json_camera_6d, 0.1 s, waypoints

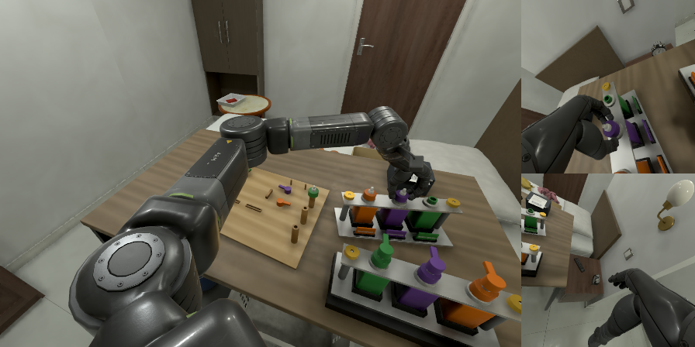R 489 243 2, 3 78 62, 81 -38 45, 96, tips 15 -12 123, 21 106 124, 4 106 125, -13 107 122, -28 104 102. L 376 56 581, 3 78 62, -100 6 -4, 31, tips 14 -25 124, 24 -71 125, 6 -71 126, -10 -41 60, -22 -40 54. Base. Head 54 37. Camera 1397, -3 -78 -62
{"right": {"position": [0.489, 0.243, 0.002], "rotation": [-0.588, -0.490, 0.644, 0.809, -0.383, 0.446], "gripper": 0.096, "thumb": [0.015, -0.012, 0.123], "index": [0.021, 0.106, 0.124], "middle": [0.004, 0.106, 0.125], "ring": [-0.013, 0.107, 0.122], "little": [-0.028, 0.104, 0.102]}, "left": {"position": [0.376, 0.056, 0.581], "rotation": [0.065, 0.621, -0.781, -0.998, 0.060, -0.035], "gripper": 0.031, "thumb": [0.014, -0.025, 0.124], "index": [0.024, -0.071, 0.125], "middle": [0.006, -0.071, 0.126], "ring": [-0.010, -0.041, 0.060], "little": [-0.022, -0.040, 0.054]}, "base": [0.000, 0.000, 0.000], "head": [0.942, 0.647]}

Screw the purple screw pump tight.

{"right": {"position": [0.490, 0.243, 0.002], "rotation": [-0.588, -0.489, 0.645, 0.809, -0.385, 0.445], "gripper": 0.096, "thumb": [0.015, -0.012, 0.123], "index": [0.021, 0.106, 0.124], "middle": [0.004, 0.106, 0.125], "ring": [-0.013, 0.107, 0.122], "little": [-0.028, 0.104, 0.102]}, "left": {"position": [0.377, 0.055, 0.581], "rotation": [0.458, 0.544, -0.704, -0.889, 0.301, -0.345], "gripper": 0.032, "thumb": [0.014, -0.024, 0.124], "index": [0.024, -0.072, 0.125], "middle": [0.006, -0.071, 0.126], "ring": [-0.010, -0.041, 0.060], "little": [-0.021, -0.040, 0.054]}, "base": [0.000, 0.000, 0.000], "head": [0.933, 0.647]}
